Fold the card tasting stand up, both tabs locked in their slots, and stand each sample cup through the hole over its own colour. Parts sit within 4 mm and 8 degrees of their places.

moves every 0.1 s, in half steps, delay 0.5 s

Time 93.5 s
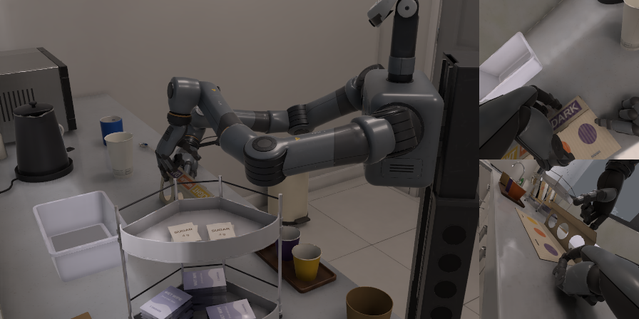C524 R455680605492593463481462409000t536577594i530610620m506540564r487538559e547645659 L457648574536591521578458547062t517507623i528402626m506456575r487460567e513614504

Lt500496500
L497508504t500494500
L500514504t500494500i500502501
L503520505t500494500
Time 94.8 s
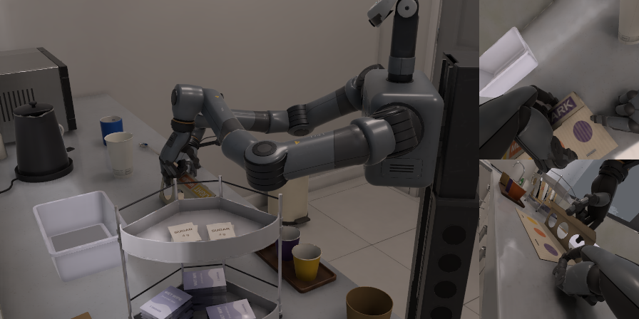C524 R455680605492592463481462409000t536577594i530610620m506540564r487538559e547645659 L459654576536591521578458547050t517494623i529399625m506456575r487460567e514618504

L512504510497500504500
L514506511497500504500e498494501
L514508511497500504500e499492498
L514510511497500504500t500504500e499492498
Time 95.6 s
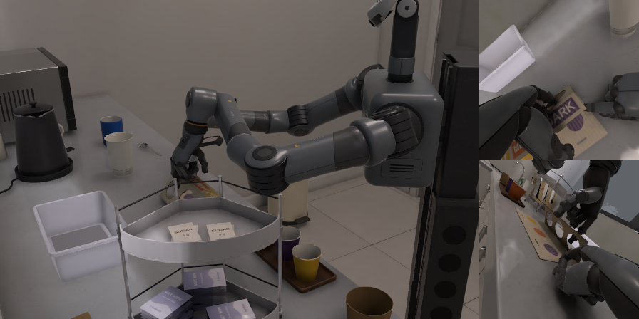C524 R455680605492592463481462409000t536577594i530610620m506540564r487538559e547645659 L466657580532593520579463548042t517485623i529397624m506456575r487460567e514619503

L509510509496500506500t500490499i499514501m500500497r500500497
L508510507496500506500t500493499i499512499m500500497r500500497
L510512506496502506500t500495499i499510499m500500497r500500497
L511510508496502506500t500494499i499509499m500500497r500500497
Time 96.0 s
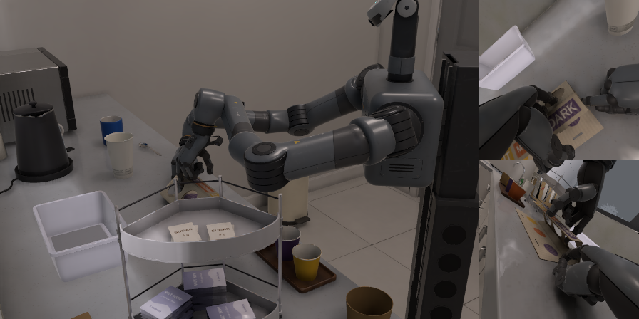C524 R455680605492592463481462409000t536577594i530610620m506540564r487538559e547645659 L469659581529594517580467549040t517485624i528401625m506456574r487460566e514617503

L508510507495500507500t500489498i499513497m500500497
L505510506494500510500t500488498i499514497m500500497r500499498
L505508506494500510500t500490498i499512497m500500497r500499498
Ri498484505 L503506505494500510500t501492499i500509499
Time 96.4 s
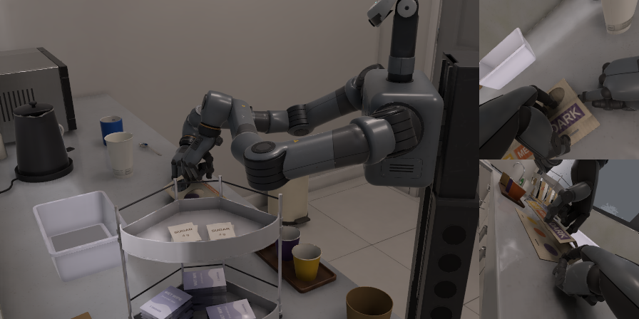C524 R455680605492592463481462410000t536577594i530610620m506540564r487538559e547645659 L471661583524596515582472550018t518471622i527416626m506456570r487460562e514617503

L502508504493500513500t501493499i499508499m500499498r500499499
L502508504492500515500t501493499i500508499
L502508504492500515500t501492498i500509498r500499499e497492508
L502506504491500513500t501492497i500509498e496484509
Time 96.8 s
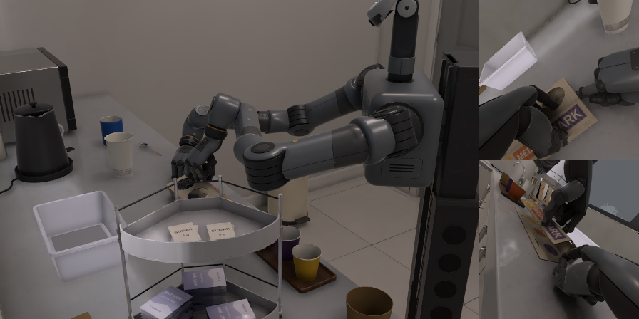C524 R455680605492592463481462410000t536577594i530610620m506540564r487538559e547645659 L474663584517598510584480551001t518460620i526429624m506456565r487459558e513618505

L502506504491500513500t501492497
L502508504493502513500t501492497e496486511
L502508504493502513500i500508499e496476509
L501506502493500513500e495480513
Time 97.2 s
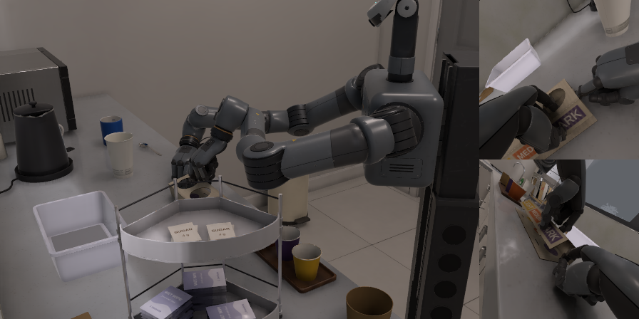C524 R455680605492592463481462410000t536577594i530611621m506540564r487538559e547645659 L474664584508600505585491552000t518456621i525432623m506455563r487458557e513617507

L499506503t501492497e497484508
Ri498484504 L498506501i500509498e497484508
hold
Lt501491497
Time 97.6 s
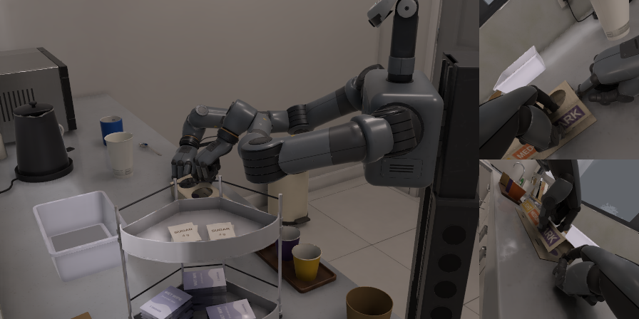C524 R455680605492592463481462410000t536577594i530611621m506540564r487538559e547645659 L475666585500600500586501552000t518454620i525434623m506455563r486457556e512615508

Ri498484504
hold
Lt501491497i500508498
hold
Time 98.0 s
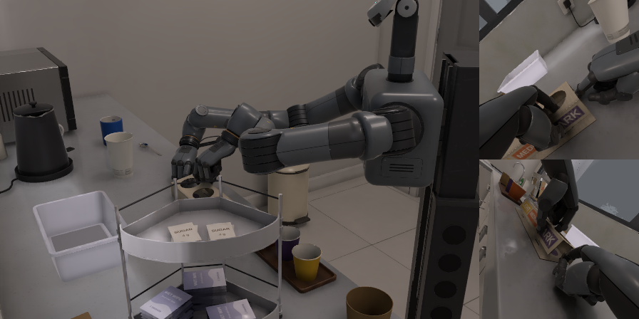C524 R455680605492592463481462409000t536577594i530610621m506540564r487538559e547645659 L475667585494600496585507552000t517453620i525436623m506455563r486457556e512611510

hold
Li500509498
Ri498483505 L497502499
L497508499t501491496
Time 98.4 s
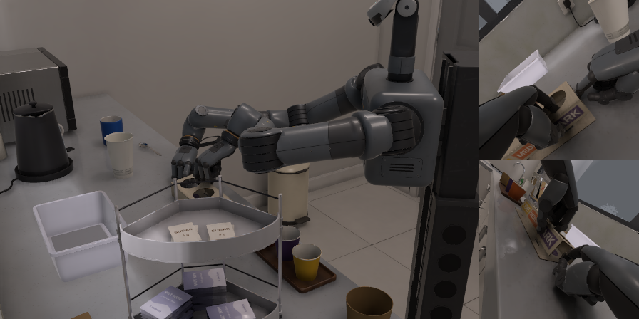C524 R455680605492592463481462409000t536577594i530610620m506540564r487538559e547645659 L475667585494600496585507552000t517452621i525436623m506455563r486457556e512611510

L497514499
L497512499
L496508500
L496506500
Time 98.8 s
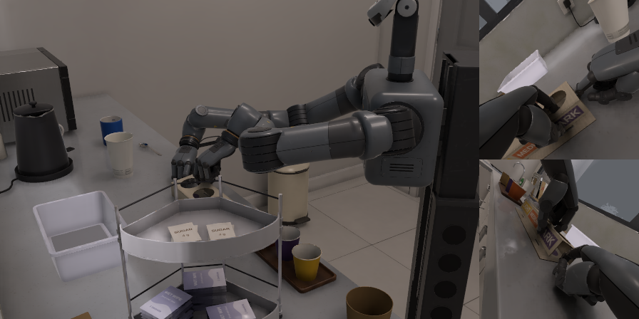C524 R455680605492592463481462409000t536577594i530610620m506540564r487538559e547645659 L475667585494600497585507552000t517452621i525436623m506455563r486457556e512611510

L495506498
L496506500
L497506499
L497510499t501490496
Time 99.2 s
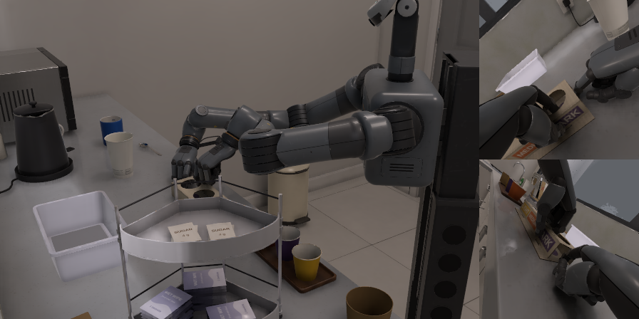C524 R455680605492592463481462410000t536577594i530610620m506540564r487538559e547645659 L475669585494600497585507552000t517452621i525437623m506455563r486457556e512612510

L497512499
L497512499
Ri498483504
hold
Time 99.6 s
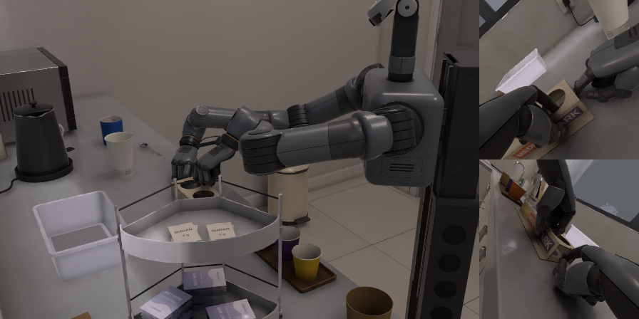C524 R455680605492592463481462410000t536577594i530610621m506540564r487538559e547645659 L475669585494600497585507552000t517452621i525437623m506455563r486457556e512612510

hold
R499512503 Lt501495498i500505499
R496504502 Lt500499500i500501500
R493498499 L495506498t500501500i500499500
R491494500i498485504 L495500498t500501500i500498500
R491492504 L494496496t500502500i500498500
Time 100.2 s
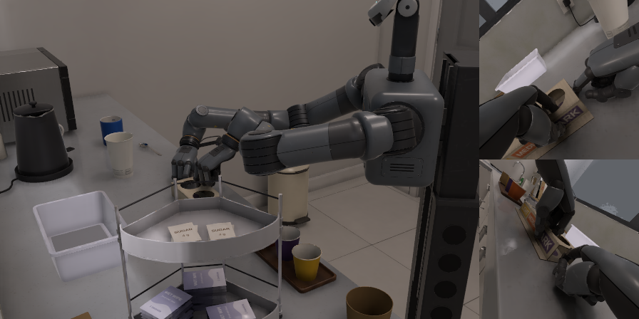C524 R455680605492593463481462410000t536577594i530610620m506540564r487538559e547645659 L475670585494600497585507552000t517451621i525437623m506455563r486457556e512612510

R493492508i499489502 L495492498t500502500i500498500
R493488513i499493501 L495488498t500514501i501490501m500501504r500501503
R489482519i500497501 L494484496t500525502i502482501m500500506r500502506
R490472525506510499500i501507499 L496478497t500525502m500500506r500502508
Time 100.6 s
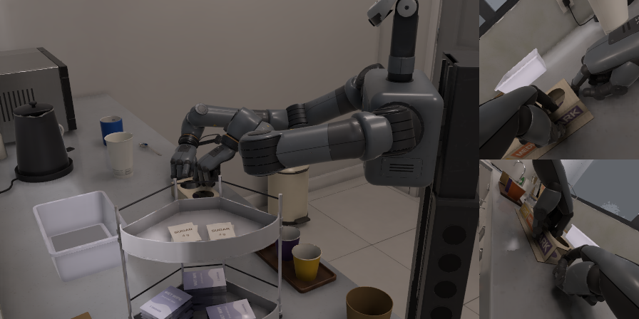C524 R455678604493593465481464409000t536577594i529603622m506540564r487538559e546644659 L474670585494600497585507552000t517453621i525436624m506455563r486457556e512612510

R491460527510518497500i501511498 L496468497t500517501i501493500m500500506
R492450524511524495500i501511497 L496454496i500501500m500500505r500500504e499468494
R489442519513528494500i501510497 L494444487t500504500i500503500m500501504e500444487
R487438511514528493500e503486514 L493432468503500496500i499504500r500500502e505440466
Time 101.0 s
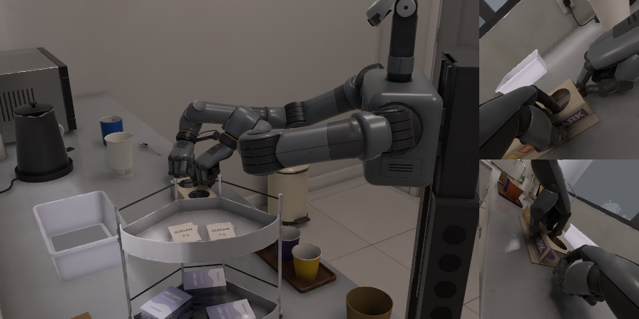C524 R453676606493594466481465408000t536577594i528592625m506540564r487538559e545642659 L473668584494600497585507552002t517461622i526429625m506456565r487458558e512612509

R487438504516528492500e491464518 L493424450504500491500i499504500e514454446
R485438501516528492500i500502499 L491432446504500491500m500500501e515468450
R486438503514528493500 L492448457504500494500e514476457
R488444504512526492500 L496472478
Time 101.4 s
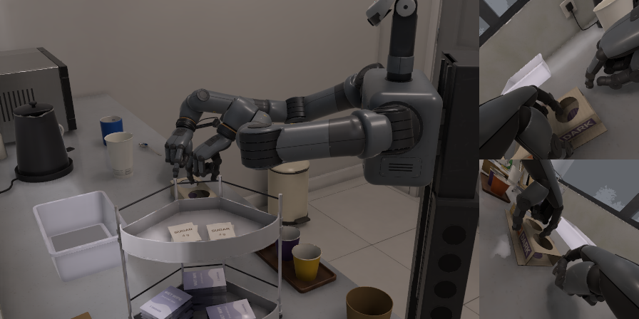C524 R450665613491597475464474411000t536577594i529606622m506540564r487538559e546638664 L472658583494600497585507552029t517483624i527419625m506456573r487460566e512604507

R489452505510524493500
R493472504507514496500
hold
hold
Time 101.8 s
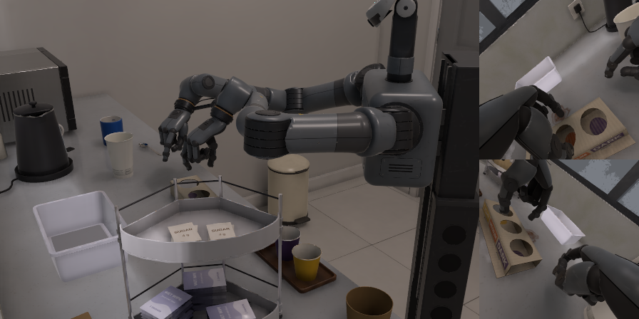C524 R447653614492599487446485417000t536577594i529610621m506540564r487538559e544632667 L471645573499600500586501552027t517484624i526423625m506457575r487460567e514597499

hold
hold
hold
L504498498
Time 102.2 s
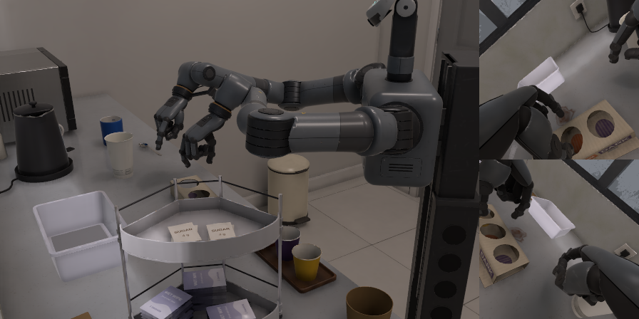C524 R445644615495600495435493425000t536577594i530610620m506540564r487538559e541625666 L470643572500600500586500552027t517484624i526423625m506456575r487460567e515595496

hold
L502498499
hold
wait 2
B496500506
